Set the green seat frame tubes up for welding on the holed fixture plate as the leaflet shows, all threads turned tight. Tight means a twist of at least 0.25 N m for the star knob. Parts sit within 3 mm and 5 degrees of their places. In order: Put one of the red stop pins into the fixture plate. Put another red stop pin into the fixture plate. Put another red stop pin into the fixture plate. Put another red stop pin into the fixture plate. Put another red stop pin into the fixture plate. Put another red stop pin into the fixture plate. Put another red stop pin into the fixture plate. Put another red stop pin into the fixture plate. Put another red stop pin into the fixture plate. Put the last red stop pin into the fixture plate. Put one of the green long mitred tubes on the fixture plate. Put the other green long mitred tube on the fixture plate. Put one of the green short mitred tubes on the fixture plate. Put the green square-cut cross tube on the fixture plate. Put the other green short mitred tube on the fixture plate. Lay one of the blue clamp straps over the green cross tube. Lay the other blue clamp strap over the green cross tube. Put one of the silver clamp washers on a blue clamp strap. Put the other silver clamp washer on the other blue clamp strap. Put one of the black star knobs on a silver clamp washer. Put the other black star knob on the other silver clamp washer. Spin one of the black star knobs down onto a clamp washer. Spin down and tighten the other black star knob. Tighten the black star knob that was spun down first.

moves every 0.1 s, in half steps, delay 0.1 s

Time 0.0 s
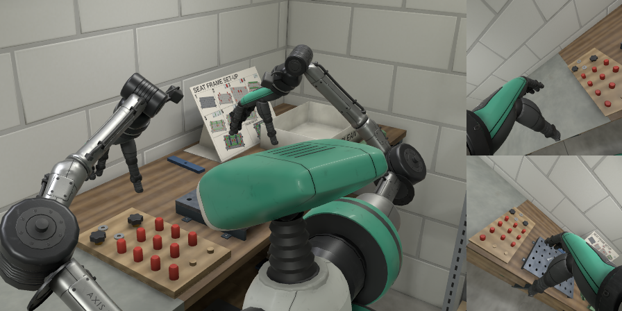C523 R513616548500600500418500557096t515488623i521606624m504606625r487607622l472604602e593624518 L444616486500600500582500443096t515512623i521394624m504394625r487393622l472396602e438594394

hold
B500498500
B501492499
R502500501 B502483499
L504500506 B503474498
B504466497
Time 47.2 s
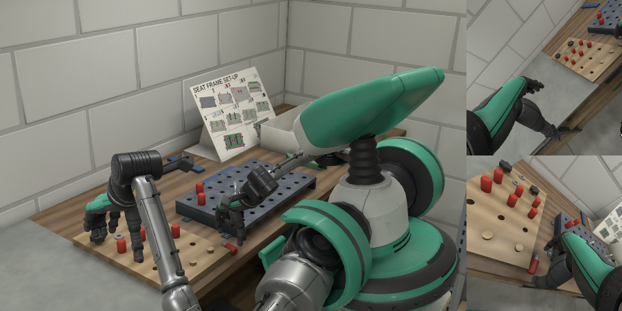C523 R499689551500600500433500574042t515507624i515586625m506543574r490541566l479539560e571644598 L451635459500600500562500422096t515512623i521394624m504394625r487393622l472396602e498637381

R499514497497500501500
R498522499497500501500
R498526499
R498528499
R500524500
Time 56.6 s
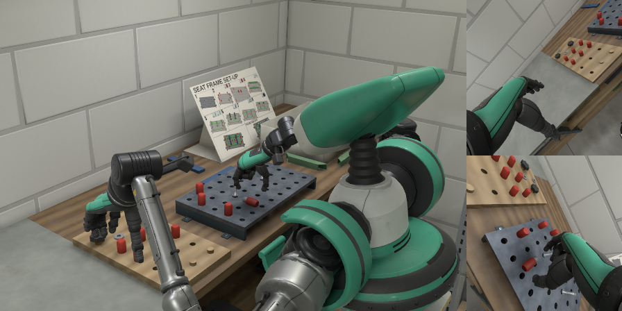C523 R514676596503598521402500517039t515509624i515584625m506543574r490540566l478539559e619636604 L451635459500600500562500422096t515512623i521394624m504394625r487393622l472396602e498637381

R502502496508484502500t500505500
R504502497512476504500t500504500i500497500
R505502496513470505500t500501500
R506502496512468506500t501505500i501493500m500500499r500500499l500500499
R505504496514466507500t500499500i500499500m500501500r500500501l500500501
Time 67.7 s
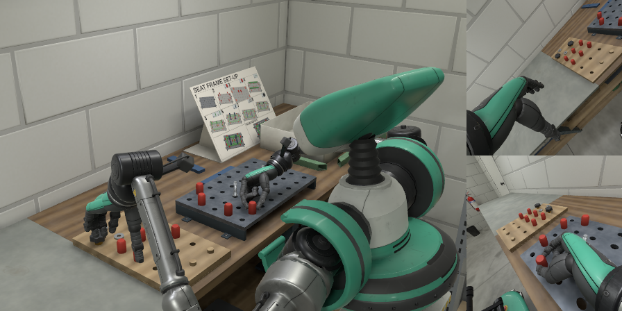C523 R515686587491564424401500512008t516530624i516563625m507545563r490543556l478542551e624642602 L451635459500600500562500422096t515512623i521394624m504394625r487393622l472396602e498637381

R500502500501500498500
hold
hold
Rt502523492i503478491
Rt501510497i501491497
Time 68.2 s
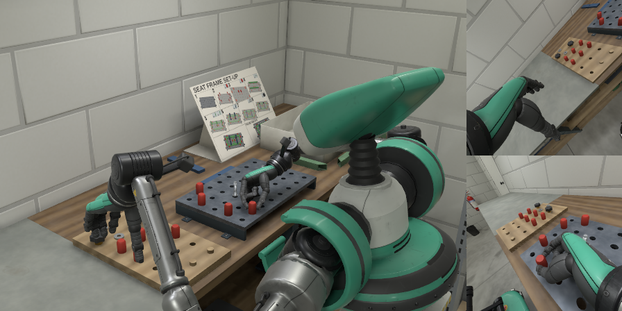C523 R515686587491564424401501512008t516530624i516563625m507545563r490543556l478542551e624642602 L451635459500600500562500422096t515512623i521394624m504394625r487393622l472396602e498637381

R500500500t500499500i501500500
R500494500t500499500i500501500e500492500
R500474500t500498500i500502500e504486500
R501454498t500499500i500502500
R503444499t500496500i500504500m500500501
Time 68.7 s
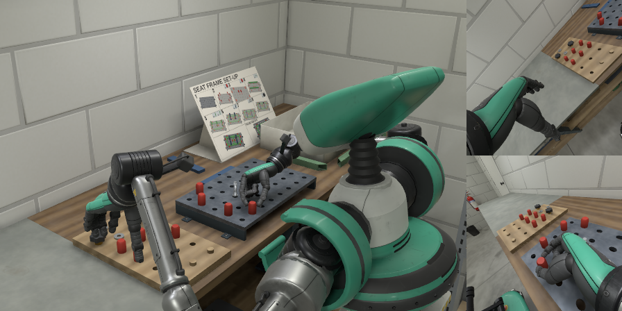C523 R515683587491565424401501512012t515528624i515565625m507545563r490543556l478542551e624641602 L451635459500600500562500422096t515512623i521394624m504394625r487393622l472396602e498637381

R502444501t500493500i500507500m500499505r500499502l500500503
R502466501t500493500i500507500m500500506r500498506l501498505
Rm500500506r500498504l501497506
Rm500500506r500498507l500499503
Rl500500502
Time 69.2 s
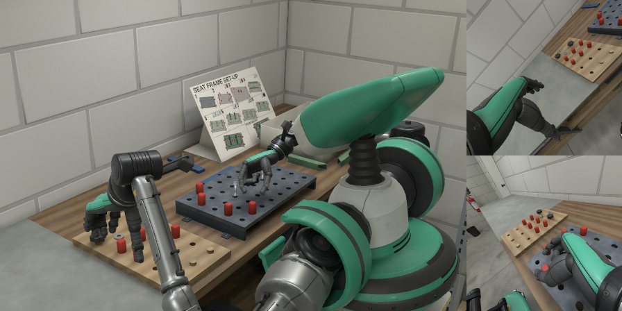C523 R516674587491565424401501512023t515521624i515573625m507545570r490541560l479540556e626639602 L451635459500600500562500422096t515512623i521394624m504394625r487393622l472396602e498637381

Rt500499501m500499504r500500501l500500502
Rt500496502i500505502m499499506l501499502
Rt500487502i502516502m499501521r500500499
Rt500477500i504522501m498522542r500500501
Rt500474498i505525498m498552546r500500502l500500501
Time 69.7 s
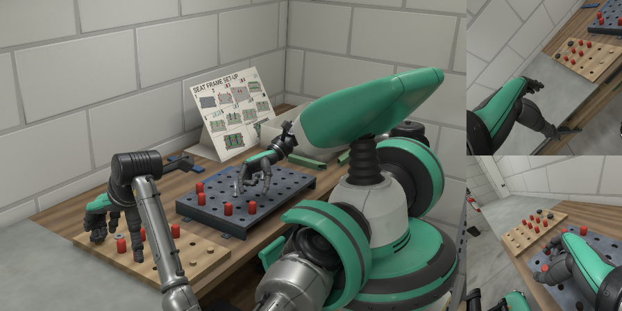C523 R516674587491565424401501512036t515512626i516583627m506543586r490541563l479539559e626639602 L451635459500600500562500422096t515512623i521394624m504394625r487393622l472396602e498637381

Rt500479497i506516498m501555530r500500502
Ri505510498m502543510r500500502
Rm502521500
hold
R498498499t500502501i500497501m500497500
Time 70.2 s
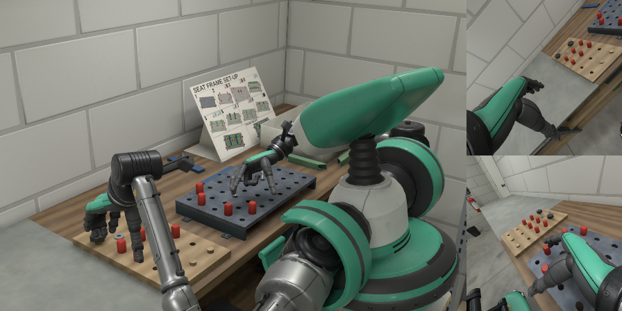C523 R515674587491565424401501512096t515488623i524605625m506605626r490541565l479539560e626639602 L451635459500600500562500422096t515512623i521394624m504394625r487393622l472396602e498637381

R492488494t500508502i500491501m500489500
R484478487502500501500t500511501i500488501m500488500
R465482473512502499500t500513501i500489500m500489500
R444490456522502496500t500510500i500491499m500488500
R426496442529502497500i500490500m500488500e436486514
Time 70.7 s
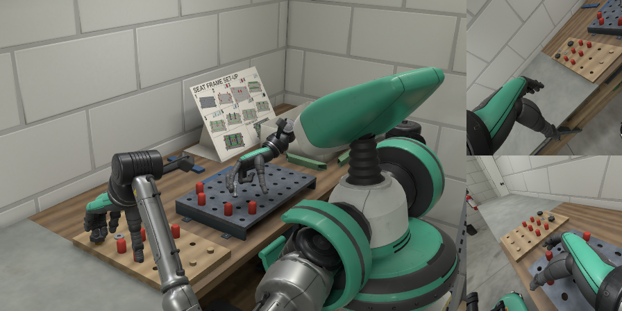C523 R510671583491569428401501513076t515500626i524592626m506592625r490541566l479539560e623638603 L451635459500600500562500422096t515512623i521394624m504394625r487393622l472396602e498637381

R415496434530504498500t500503498i500491500m500495500e417478513
R410496431531504496500t500508499i500495500m500496500e407474511
R410498431531504496500t500502500i500499500e397472503
R410498431530504498500t500512500i500495500m500492499r500500499l500500498e391466493
R410496431530504498500t500503500i500499500m500499500r500500501l501500500e386460482
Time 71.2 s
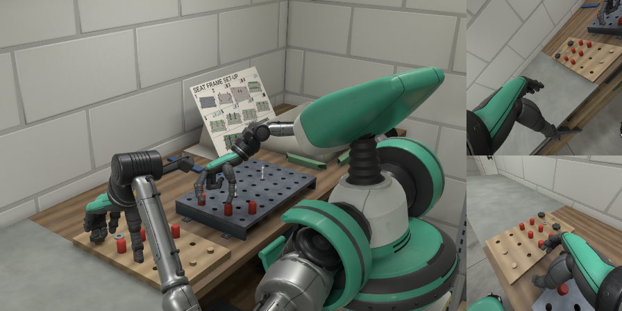C523 R486670566493586450401501515059t515508624i524582626m506582626r490541566l479539560e600633606 L451635459500600500562500422096t515512623i521394624m504394625r487393622l472396602e498637381

R411498432531504496500t500509499i500496499m500497499r499500500e379462469
R410496431531504496500t500499500i500502500m500503500r500500501l500500501e379462456
R410498429531504496500e380462440
R410496429531502496500e385460425
R417498435533502497500
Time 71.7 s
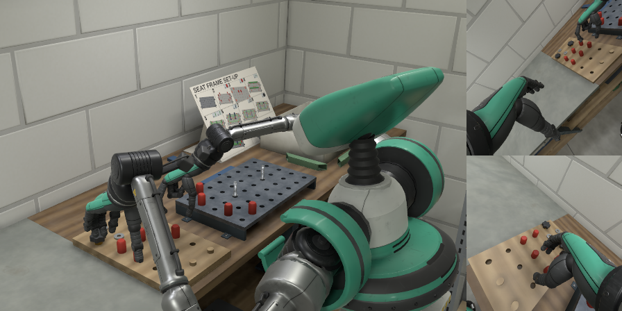C523 R462670548497597476401501517053t515513624i524581626m506581625r490540566l478539560e568623596 L451635459500600500562500422096t515512623i521394624m504394625r487393622l472396602e498637381

R423502440533504497500
R431516446526504498500
R441528454519502498500
R459544470512502499500e455512443
R476552485
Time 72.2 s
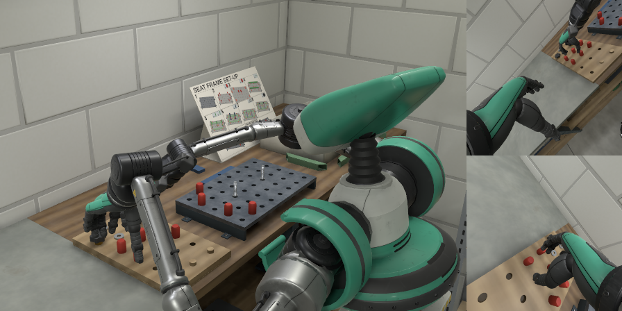C523 R443674534500600499402500519054t515513624i524582626m506581625r490541566l478539560e543619574 L451635459500600500562500422096t515512623i521394624m504394625r487393622l472396602e498637381

R489540495
R498520499
R500508500
hold
R500502500
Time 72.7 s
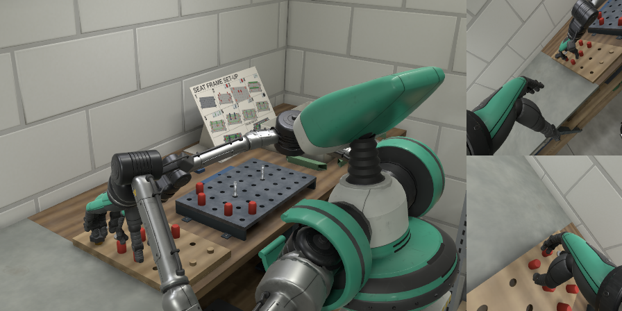C523 R441682532500600500402500519054t515513624i524582626m506581625r490541566l478539560e540622570 L451635459500600500562500422096t515512623i521394624m504394625r487393622l472396602e498637381

hold
R501502503
R502502501
hold
hold
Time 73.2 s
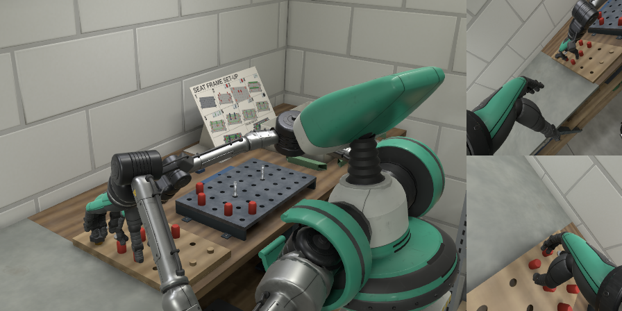C523 R441682533500600500402500519054t515513624i524582626m506581625r490541566l478539560e540623570 L451635459500600500562500422096t515512623i521394624m504394625r487393622l472396602e498637381

R500500500
hold
R500502500t500503500i500497500m500498500
R500510500t500509500i500492500m500492500
R502520501501500498500t500512500i500488500m500488500
R502530501t500511500i500488500m500488500
R500534500t500511500i500487500m500488500
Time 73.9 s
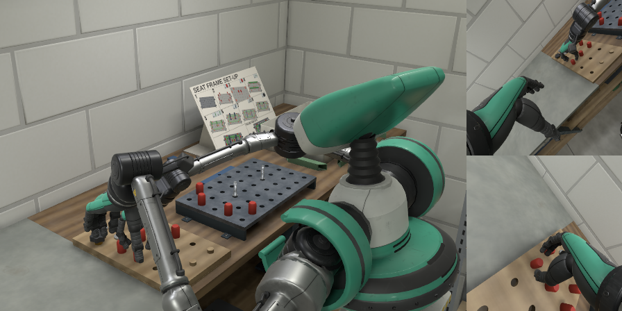C523 R441686533500600500402500519036t515521625i524572626m506572625r490541566l478539560e540624570 L451635459500600500562500422096t515512623i521394624m504394625r487393622l472396602e498637381

R500530500t500510500i500494500m500490500
R500522500t500504500i500494500m500495500
R500512500i500496500m500501500
R502502501t501509497i499494498m500496498r500500499l501500499
R503488499t502520493i499490496m500491496r500500497l501500497
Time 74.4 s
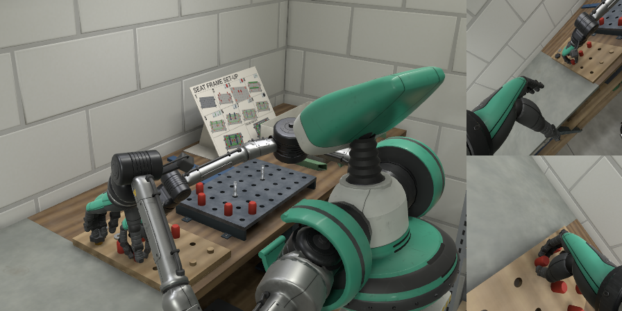C523 R441692533500600500402500519020t515529625i524562626m506564625r490541566l478539560e539627569 L451635459500600500562500422096t515512623i521394624m504394625r487393622l472396602e498637381

R500470500t501517494i499492497
R500446500r500500497e504470500
R504426502t501514496r500500497l501500498e508460502
R511410514l501500498e518460514
R519406532t502517494i498491497m499490496r500500497l500500498e526458524
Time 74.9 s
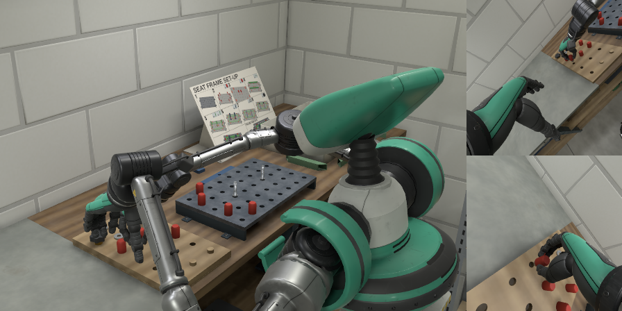C523 R442679533500600500402500519016t515531624i524561625m506564625r490540562l479539556e540622570 L451635459500600500562500422096t515512623i521394624m504394625r487393622l472396602e498637381

R532426559500504500500t502520493i498490497m499489496r500500497l500500498e539466542
R544450581500508500500t502521492i498489496m499488495l500500498e553478559
R551476594498510499500t502522492i498488496r499501497l500501498e558484561
R553492597498512499500t502521493m500488495l500501498
R553496597500512500500
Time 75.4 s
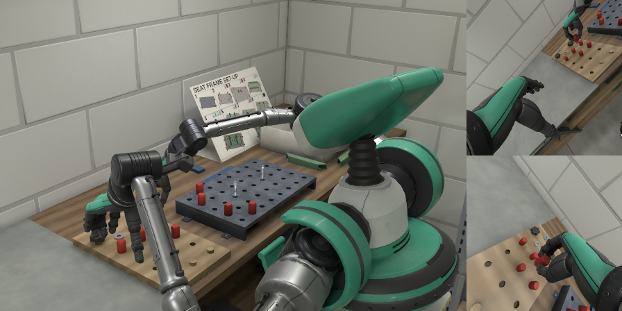C523 R452665553500600500403500525015t515532624i524561625m505563625r490541558l479540553e552614582 L451635459500600500562500422096t515512623i521394624m504394625r487393622l472396602e498637381

R553502597501510498500t502520493i498490496r500501499l500501499
R551500598501508498500t502519494i498490497m500490496e565502545
R551500598500508500500t502518494i498491497r500501499l500501499e565504540
R553496597500510500500t502517494r500501499e565506536
R553498597501510498500i498492497m500491496e563508530
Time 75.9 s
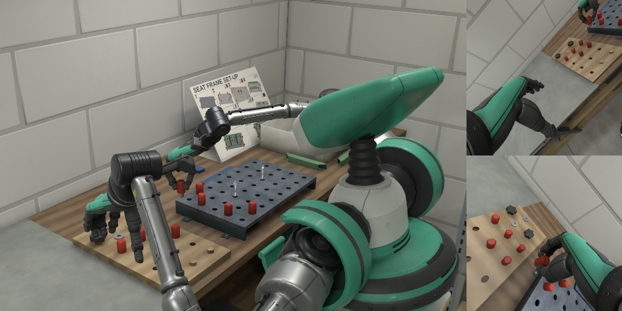C523 R466665579500600500406500534016t515531624i524561625m506563625r490542556l478541551e570615595 L451635459500600500562500422096t515512623i521394624m504394625r487393622l472396602e498637381

R552496596500510500500t502516495r500501499e563508526
R552500596498510499500e559508521
R552500596498510499500t502517494i498491497
R552498596501510498500t502518494m500490496
R553498597501510498500
